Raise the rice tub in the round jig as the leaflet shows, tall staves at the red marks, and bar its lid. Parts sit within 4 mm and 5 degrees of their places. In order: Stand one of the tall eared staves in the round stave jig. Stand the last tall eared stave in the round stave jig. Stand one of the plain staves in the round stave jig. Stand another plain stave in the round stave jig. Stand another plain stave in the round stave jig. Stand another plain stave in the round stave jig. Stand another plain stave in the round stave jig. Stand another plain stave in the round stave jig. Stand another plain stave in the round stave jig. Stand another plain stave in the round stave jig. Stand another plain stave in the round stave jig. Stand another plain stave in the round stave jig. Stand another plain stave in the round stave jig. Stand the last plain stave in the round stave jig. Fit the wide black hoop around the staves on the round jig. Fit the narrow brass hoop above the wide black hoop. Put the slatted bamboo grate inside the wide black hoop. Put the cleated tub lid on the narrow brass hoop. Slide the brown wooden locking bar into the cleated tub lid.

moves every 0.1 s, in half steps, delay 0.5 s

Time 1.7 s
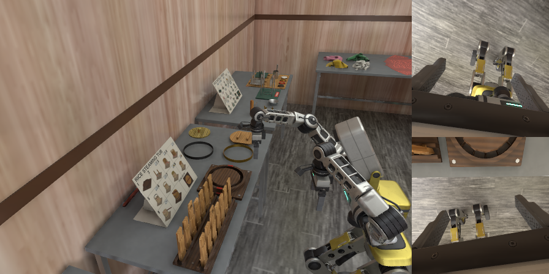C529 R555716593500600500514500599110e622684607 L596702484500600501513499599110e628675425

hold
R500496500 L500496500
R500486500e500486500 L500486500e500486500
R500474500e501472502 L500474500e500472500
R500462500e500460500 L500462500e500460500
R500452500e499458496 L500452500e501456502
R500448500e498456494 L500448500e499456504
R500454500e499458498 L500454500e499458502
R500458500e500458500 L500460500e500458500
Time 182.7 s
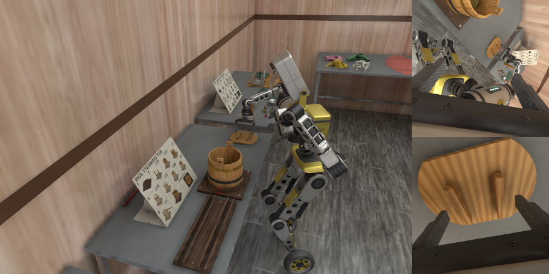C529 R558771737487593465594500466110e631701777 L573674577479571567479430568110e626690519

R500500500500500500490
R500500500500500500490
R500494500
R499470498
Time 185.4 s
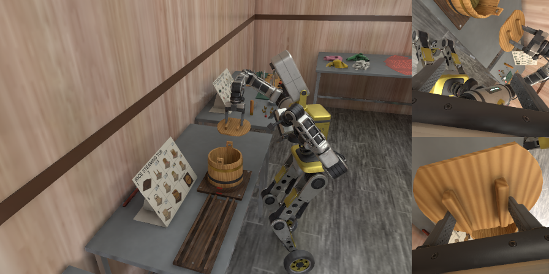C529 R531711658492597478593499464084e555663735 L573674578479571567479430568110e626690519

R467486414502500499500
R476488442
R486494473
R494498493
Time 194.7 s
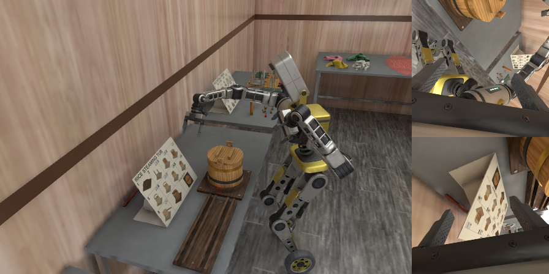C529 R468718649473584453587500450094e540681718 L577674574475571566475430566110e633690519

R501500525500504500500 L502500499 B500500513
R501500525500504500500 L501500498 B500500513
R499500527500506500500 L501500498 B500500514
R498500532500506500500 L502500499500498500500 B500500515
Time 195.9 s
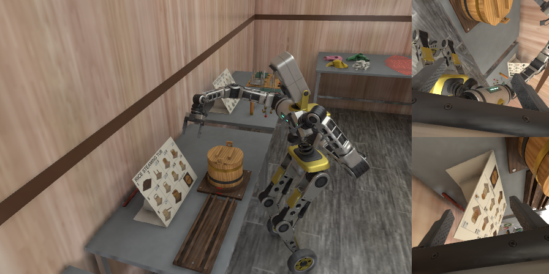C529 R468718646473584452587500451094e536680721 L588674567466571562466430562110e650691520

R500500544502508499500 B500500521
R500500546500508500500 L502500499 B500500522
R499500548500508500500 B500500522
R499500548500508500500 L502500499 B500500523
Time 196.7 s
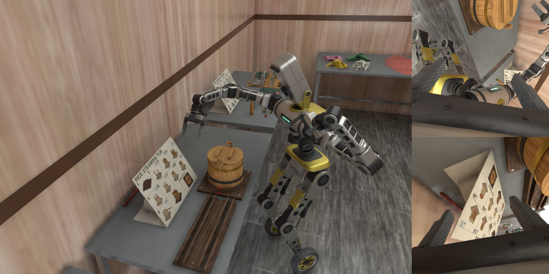C529 R468718645474584452588500452094e531680724 L599674562458571557458430557110e667691524

R499500554500510500500 L502500499 B500500524
R499500554500510500500 B500500525
R501500554500510500500 B500500525
R499500554500510500500 B500500525
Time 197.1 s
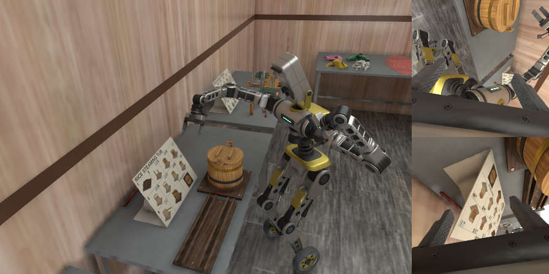C529 R468718645474584452588500453094e530680725 L605674560454571554454430554110e676691527

R499500556500510500500 B500500525
R499500556502510499500 B500500526
R499500556502510499500 L502500499 B500500526
R499500556499510498500 B500500526
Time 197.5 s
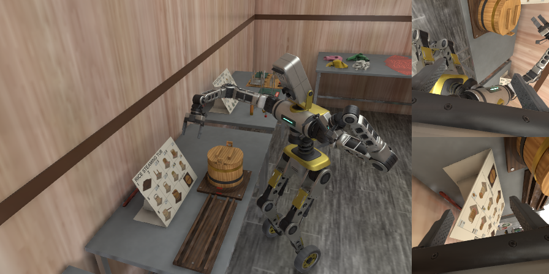C529 R468718644474584452588500453094e528682726 L612674558450571550450429550110e685691531

R500500558499510498500 B500500525
R498500559500510500500 B500500525
R498500559500510500500 B500500526
R499500556500510500500 B500500526
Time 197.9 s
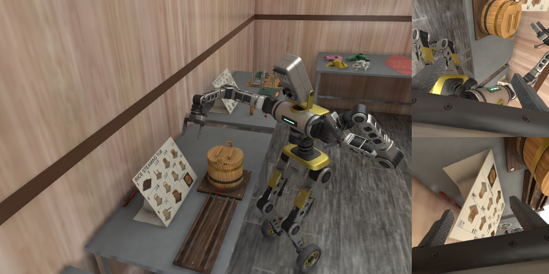C529 R468718644474584452588500453094e526683726 L619675557446571546446429546110e694692536

R499500556500510500500 B500500525
R500500558500510500500 L498500501 B500500525
R500500558500510500500 B500500525
R499500556500510500500 B500500525
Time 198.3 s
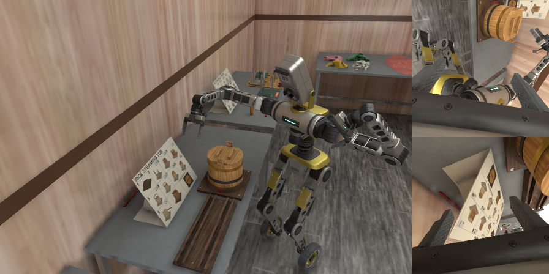C529 R468718644474584452588500453094e525686727 L627674556443571542443429542110e703692541

R499500556502510499500 B500500525
R499500556502510499500 B500500524
R499500554500510500500 B500500524
R497500555500510500500 B500500523
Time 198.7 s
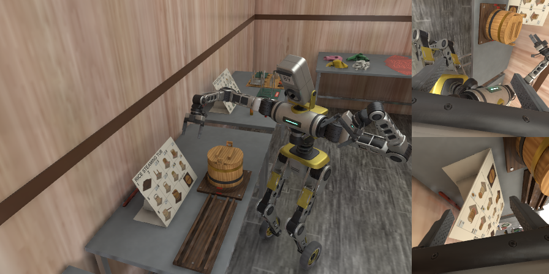C529 R468718644474584452588500453094e524689727 L633674556440571537440429538110e711691547

R499500554500508500500 L498500501 B500500523
R501500554500508500500 B500500523
R500500552500510500500 B500500523
R499500550500510500500 B500500522
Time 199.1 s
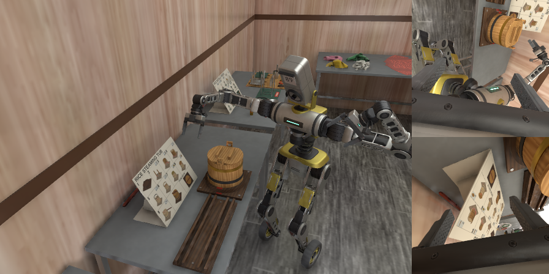C529 R468718644474584452588500453094e524691726 L640674557437571533437429533110e718691553

R498502551500508500500 L498500499500502500500 B500500521
R498500551500508500500e522520519 B500500520
R499500548500508500500 B500500520
R500500546500508500500 L498500501 B500500520
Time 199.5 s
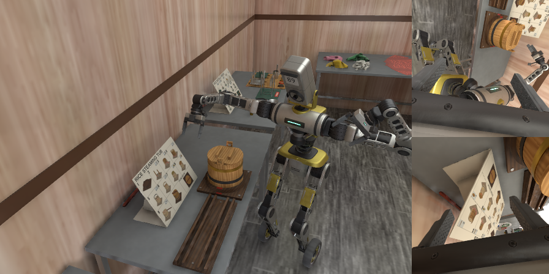C529 R468718644474584452588500453094e524694725 L646674558435571528435429529110e724691559

R500502546502508499500 B500500519
R498500544502508499500 L498500499 B500500518
R499500542500508500500 B500500517
R499502542500508500500 L498500499 B500500517
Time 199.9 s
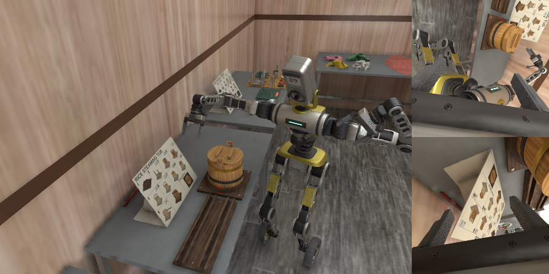C529 R468717645474583451588500453094e525698724 L652674559434571525434429525110e729691564

R499500540500508500500 L498500501500502500500 B500500516
R500500537500506500500 L498500501 B500500515
R500500535500506500500 L498500499 B500500514
R500500535499506498500 B500500514
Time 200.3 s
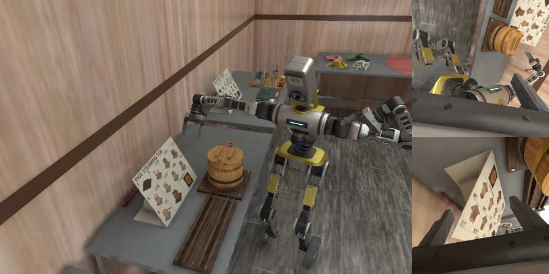C529 R468718646474584452588500452094e525701722 L656674560433571521432429522110e734691570

R499500534499506498500e513514509 L498500499 B500500513
R500500531500506500500 B500500512
R500500529502506499500 L498500499 B500500511
R499500527502504499500 L498500499500502500500 B500500511
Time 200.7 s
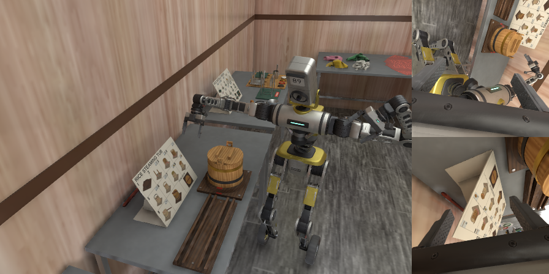C529 R468718646473584452588500452094e526703721 L660674561432571519432430519110e737691574

R499500525500504500500 L498500499 B500500510
R500500523500504500500 B500500508
R500500523500504500500 L498500499 B500500507
R500500521500504500500 L496500499 B500500507
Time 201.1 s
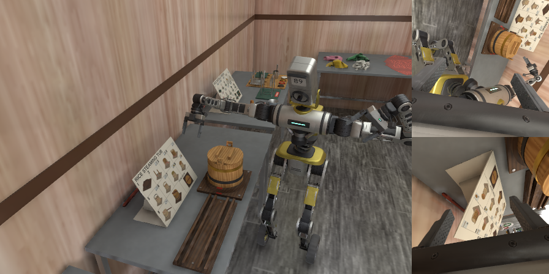C529 R468718647474584452587500451094e526706719 L663674562431571516431429517110e740691578

R500500516 L496500499500502500500 B500500506
R500500515500502500500 B500500505
R499502513500504500500 L498500499 B500500504
R499500511 L498500499
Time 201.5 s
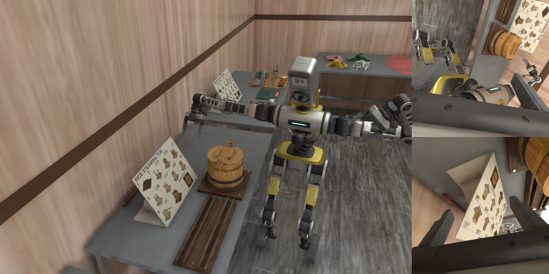C529 R468718648474584452587500451094e527707719 L664674563431571515431429515110e741691580

R501500510 L498500499 B500500502
R500500508e502508499 L498500499500502500500
R500500508500502500500
R501500510 L498500499 B502500499
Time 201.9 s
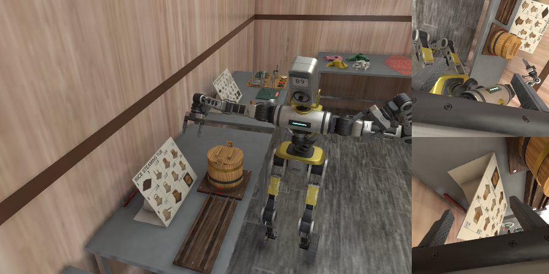C529 R468718649473584453587500450094e528708718 L665674563431571515431429515110e742690581

R505500511 B505500499
R507500510 L498500499 B507500499
R508500512 B508500498
R509500516 L498500501 B510500497
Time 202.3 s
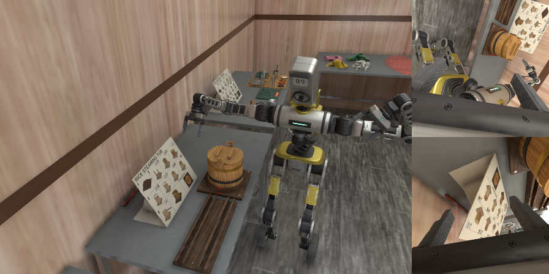C529 R468718650473584453586500450094e528709718 L665674563431571515431429515110e742690581

R509500518 L498500501 B512500497
R511500518500498500500 B513500498
R512500520 B514500497
R514500521 L500500500 B515500497
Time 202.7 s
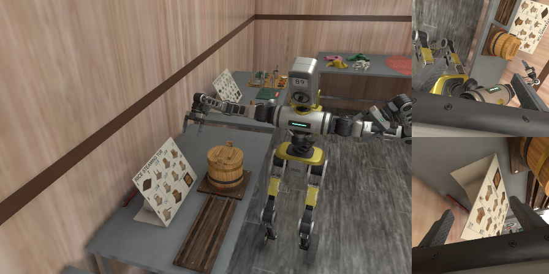C529 R468718651472584453586500449094e529710718 L663674560431571515431429516110e740690578

R515502523e514516504 B516500497
R513500523500498500500e514516504 B516500497
R512500521 L500500500500502500500 B516500496
R514500521 B516500496
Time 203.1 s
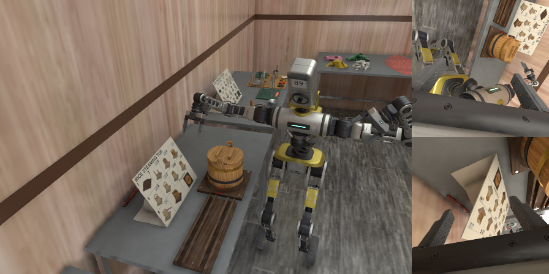C529 R468718652472584453586500449094e530711716 L660674555431571516431429516110e737690572

R514500521 B515500497
R511500518 B514500497
R511500516500498500500 B513500497
R510502514 B511500498
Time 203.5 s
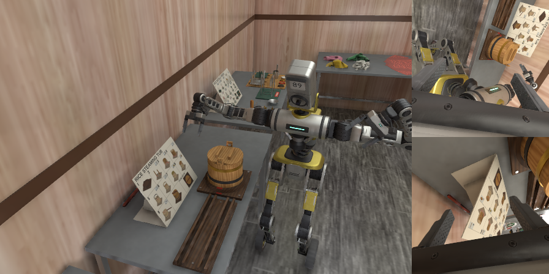C529 R468718652472584453586500449094e531714712 L655674549431571517431429517110e733690564

R508500512 B510500498
R507500509500498500500 L502500501500498500500 B508500498
R504500507 B506500499
R503500503 B503500500
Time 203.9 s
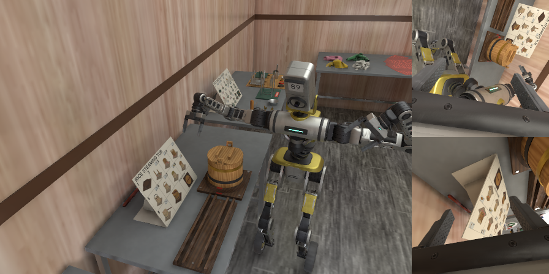C529 R468718652472584453586500448094e532715709 L652674543432571518431429518110e729690558

hold
hold
R501500498 L502500501
hold
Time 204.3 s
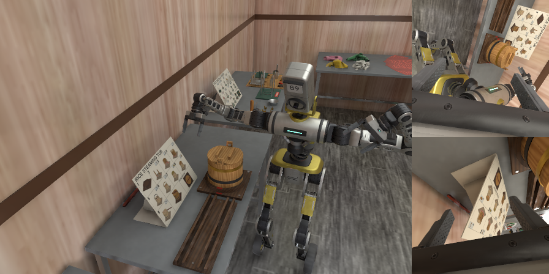C529 R468718651472584453586500449094e533715707 L650675540432571518431430518110e728690554

hold
hold
R500502500 L500502500
R500510500e500510500 L500510500e500510500
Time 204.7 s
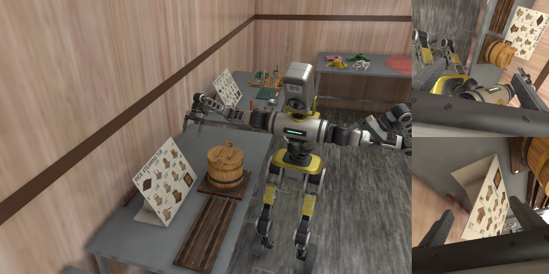C529 R468718651472584453586500449094e533715707 L650675540432571517431429518110e728690554

R500524500e500524500 L500524500e499524498
R500536500e500538500 L500536500e499536498
R500544500e502542501 L500546500e501542504
R500554500e507546502 L500554500e505546511
R500550500e504544501 L500550500e504544507
R500542500e500542500 L500542500e501540502
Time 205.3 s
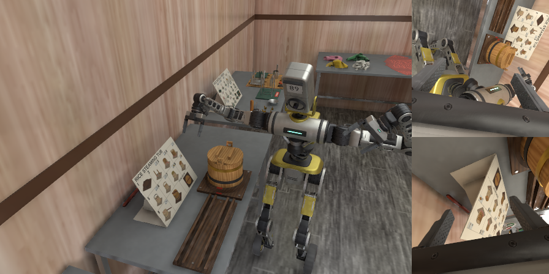C529 R468719651472584453586500449094e533718707 L650676540432571517431429518110e728693555

R500540500e500542500 L500540500e499540498
R500542500e500542500 L500542500e499542498
R500538500e498540501 L500538500e499540496
R500542500e500542500 L500542500e499542498
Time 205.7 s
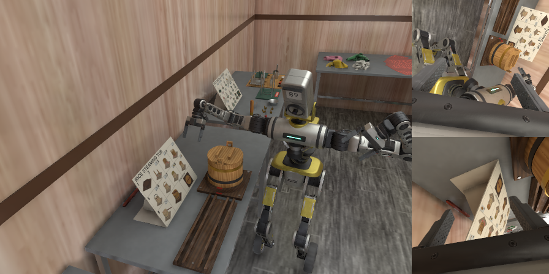C529 R468730651472584453586500449094e534727707 L650687540432571518431430518110e729702556

R500544500e500542500 L500544500e500542500
R500542500e500542500 L500540500e500542500
R500540500e498542501 L500540500e499542498
R500542500e498544499 L500542500e499544498
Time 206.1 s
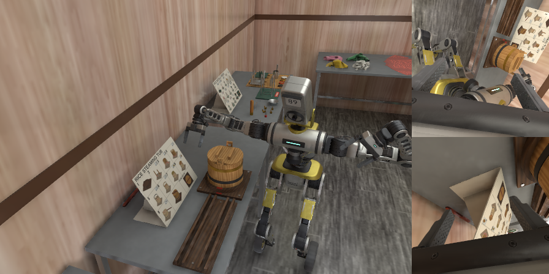C529 R468739651472584453586500449094e534736707 L650695540432571517431429518110e729711556

R500542500e498544499 L500542500e499544498
R500540500e498542499 L500540500e499542496
R500532500e496538499 L500532500e495540491
R500518500e496526499 L500520500e495528491
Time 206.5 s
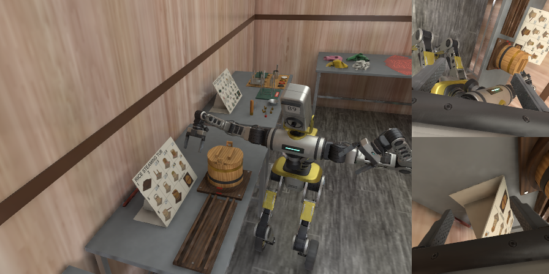C529 R468748651472584453586500449094e534745707 L650704540432571517431429518110e728720556

hold
R500502500
hold
hold
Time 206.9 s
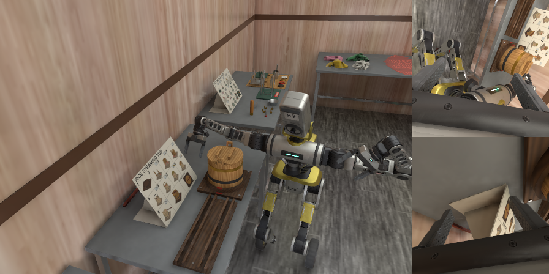C529 R468756651472584453586500449094e533754707 L650713540432571517431429518110e728729555

hold
R474504505498500501500
R444506509495500504500
R419508514493500504500e467492484
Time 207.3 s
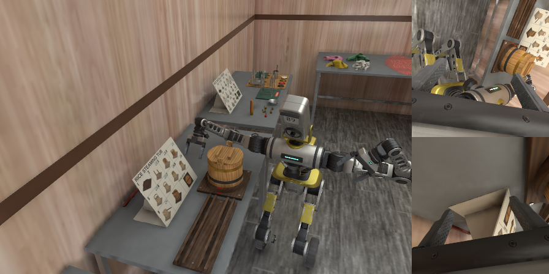C529 R468758651472584453586500449094e533755707 L650715540432571517431429518110e728730554

R405510516491500507500e459492478
R399510516490502507500e456490475
R396510515490502507500e453484472
R395512504490502507500e447480465
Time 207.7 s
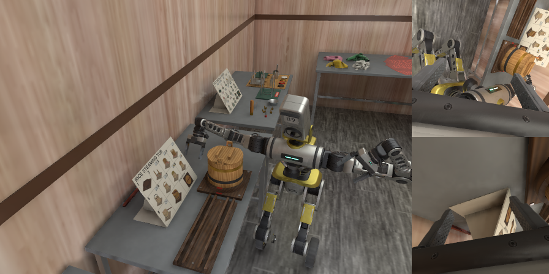C529 R465758652472583452586500449094e531755706 L650715540432571517431429518110e728730554

R398514491490502507500
R410514475492500508500
R423514461494500508500
R433514448491502507500
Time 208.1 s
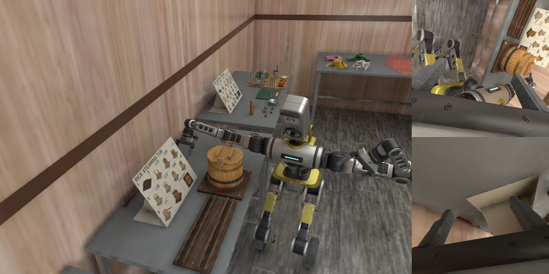C529 R445760655469578446586499449094e521752701 L650715540432571517431429518110e728731554

R442516440491502507500
R450516433491502507500
R457514429493502504500
R465512433495500504500
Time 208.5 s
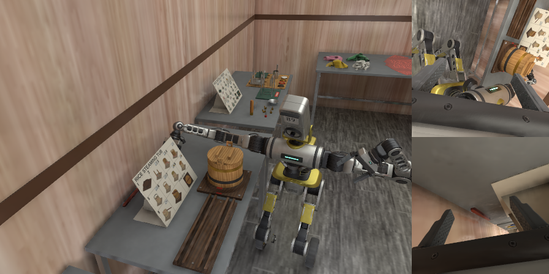C529 R425763652466573441586500449094e510746692 L650715540432571517431429518110e728731554

R473510439
R479508448
R484506457
R491504476
